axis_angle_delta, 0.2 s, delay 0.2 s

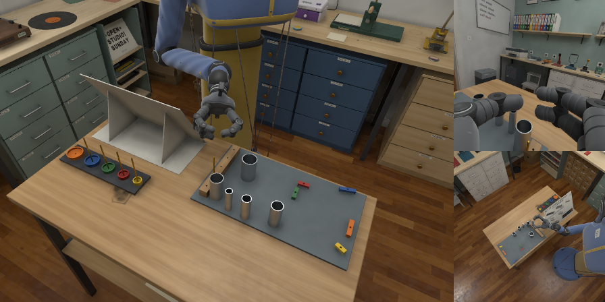R 625 -282 223, 95 -27 -12, -27 -96 7, 17, tips 0 -20 159, 15 19 160, -15 19 160. Base. Camera 1317 -474 853, -68 22 -70, 28 96 3

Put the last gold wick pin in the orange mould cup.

position: -3.9 0.4 -8.9; rotation: 0.17 -0.80 -0.58 9.4; gripper: 1.7; index: 0.0 0.0 0.0; middle: 0.0 0.0 0.0
base: 0.0 0.0 0.0
